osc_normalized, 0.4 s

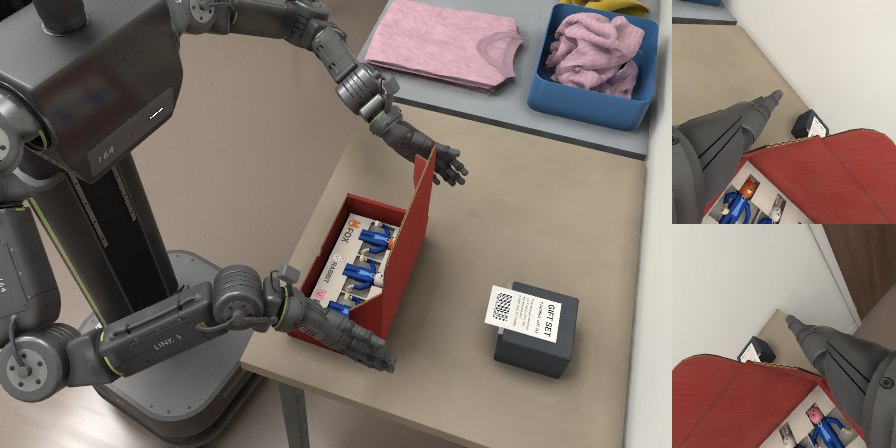R 611 -34 954, 34 91 -22, 80 -41 -44, 24, tips 47 87 63, 22 118 85, 3 129 85, -15 121 82, -33 101 74. L 559 239 953, 64 -74 -21, -61 -66 44, 24, tips 47 -87 62, 23 -121 81, 4 -127 88, -15 -121 82, -33 -103 72. Base. Camera 825 -464 1760, -34 52 -79, 84 54 0

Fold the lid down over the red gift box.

[0.195, 0.045, 0.000, -0.014, 0.096, -0.008, 0.40, 0.000, 0.000, 0.000, 0.000, 0.000, 0.000, 0.000, 0.000, 0.000, 0.000, 0.000, 0.000, 0.001, -0.007, -0.001, 0.176, 0.036, 0.001, -0.016, 0.104, 0.054, 0.40, -0.006, 0.001, -0.002, 0.000, 0.000, 0.000, 0.000, 0.000, 0.000, 0.000, 0.000, 0.000, 0.000, 0.000, 0.000, 0.000, 0.000, 0.000]
